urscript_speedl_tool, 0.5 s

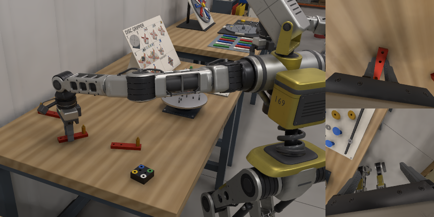R 483 500 1487, 0 100 0, 92 0 38, 110. L -302 648 1026, 1 100 0, -49 0 87, 24. Base. Camera 662, 2 45 89, 100 -5 0

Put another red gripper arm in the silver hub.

speedl(in_tool([0.000, 0.000, 0.000, 0.00, 0.00, 0.00]), a=5) # right
rq_move(0) # right
speedl(in_tool([-0.082, -0.002, -0.085, 0.00, 0.00, 0.14]), a=5) # left
rq_move(255) # left
set_base([0.000, 0.000, 0.000])
